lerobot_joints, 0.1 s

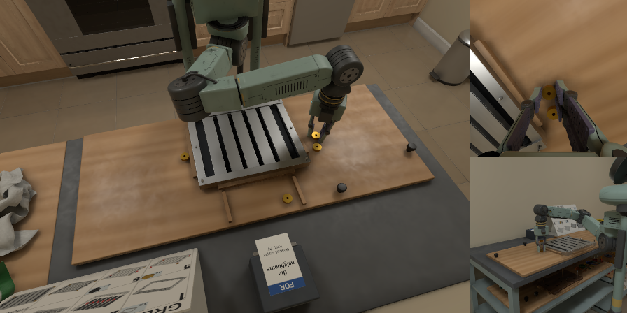R joints 33 103 -73 115 -70 99 -64, 595 189 920, 0 0 -100, 50 86 0, 23. Torso joints 583. Base. Camera 1026 -164 1556, -54 12 -84, 24 97 -1
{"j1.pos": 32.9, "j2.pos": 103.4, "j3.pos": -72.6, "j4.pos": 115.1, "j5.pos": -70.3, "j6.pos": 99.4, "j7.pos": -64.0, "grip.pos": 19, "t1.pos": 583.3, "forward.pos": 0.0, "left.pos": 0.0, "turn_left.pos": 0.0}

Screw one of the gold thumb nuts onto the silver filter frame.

{"j1.pos": 32.6, "j2.pos": 103.9, "j3.pos": -71.0, "j4.pos": 114.1, "j5.pos": -69.2, "j6.pos": 100.9, "j7.pos": -68.0, "grip.pos": 12, "t1.pos": 583.4, "forward.pos": -0.1, "left.pos": 0.0, "turn_left.pos": 0.0}
